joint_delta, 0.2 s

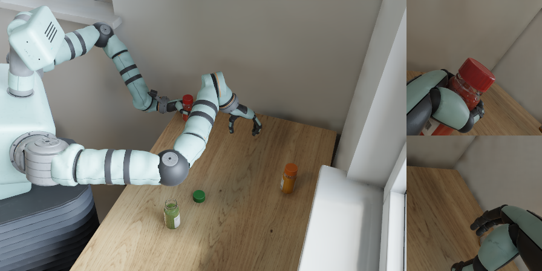R joints 93 51 -54 81 86 -111 106, 700 -209 145, -1 1 -100, 90 -44 -1, 56, tips 12 5 104, 18 73 105, 4 73 105. L joints 101 49 -116 99 120 59 35, 638 28 55, 29 -95 -12, -96 -29 1, 0, tips 13 -36 100, 17 -44 101, 4 -34 98. Torso joints 116. Camera 190 -1030 997, 30 67 -67, 91 -41 0

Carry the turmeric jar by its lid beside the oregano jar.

R480525530427461586352501t500500500i500500500m500500500 L491499501492494504501500t501477488i499514493m500506496
